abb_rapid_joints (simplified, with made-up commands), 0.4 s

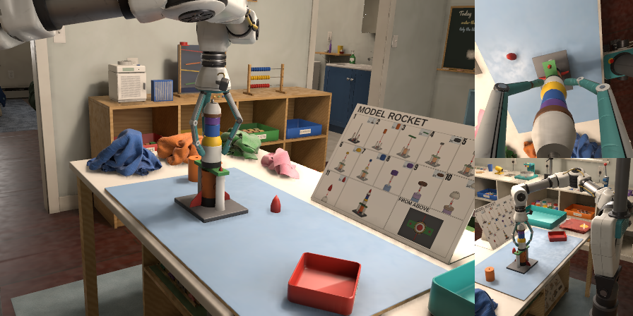R joints 109 38 -112 89 -78 79 91, 567 -140 165, 0 0 -100, -72 69 0, 51, tips 0 -31 200, 28 16 200, -28 16 200. Torso joints 320. Camera -2 -1073 456, 55 79 -27, 83 -56 4
MoveAbsJ [108.9,38.1,-111.8,88.7,-77.6,78.7,90.7], v10, fine, tool0;
g_MoveTo 50.8;
Set_thumb [0.0,-31.3,199.9];
Set_index [27.9,15.7,200.0];
Set_middle [-27.6,16.4,199.7];
Set_torso [320.2];

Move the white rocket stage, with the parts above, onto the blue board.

g_MoveTo 29.9;
Set_thumb [0.0,-16.6,196.5];
Set_index [10.1,5.4,195.2];
Set_middle [-10.7,6.0,194.9];
